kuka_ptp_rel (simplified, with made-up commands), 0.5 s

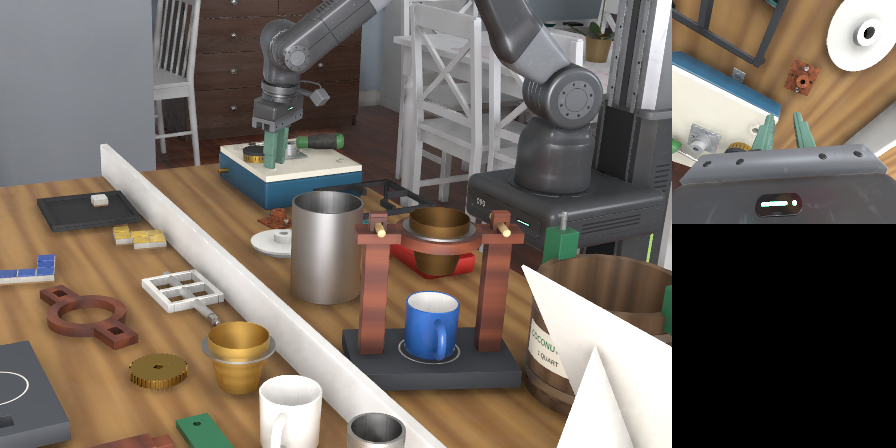R joints 17 45 84 -6 49 43, 548 -233 892, 2 -9 -100, 82 57 -4, 26. Torso joints 453. Base. Camera 1314 1323 1403, -47 -81 -34, -87 49 4

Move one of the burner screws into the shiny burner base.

PTP_REL {A1 -0.45, A2 6.47, A3 -3.37, A4 5.37, A5 -0.48, A6 18.07}
GRIP(23.4)
